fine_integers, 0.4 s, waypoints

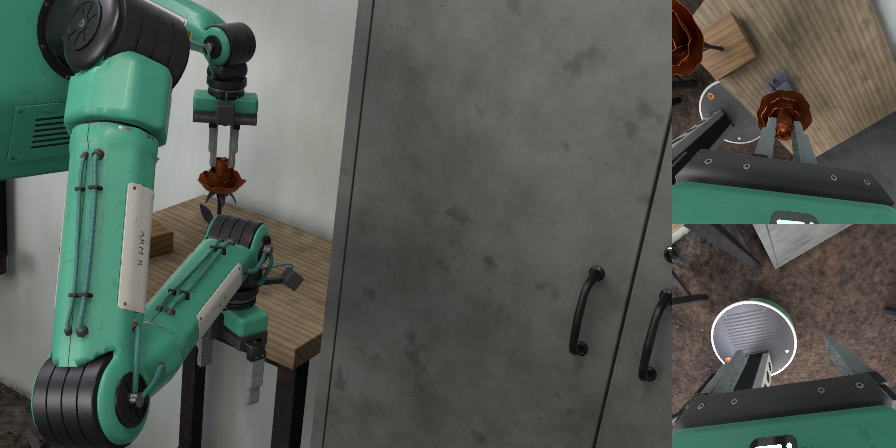R 248 -246 54, 0 0 -100, 0 -100 0, 110. L 486 146 222, 0 0 -100, 84 -54 1, 22. Camera -494 -1278 819, 62 69 -38, 77 -63 10
24843,-24623,5353,31395,11,-55,11000,48630,14600,22208,27544,15003,19,2176

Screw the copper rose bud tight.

24835,-24644,5350,31404,7,-54,11000,48737,14597,22226,31299,1847,5,0
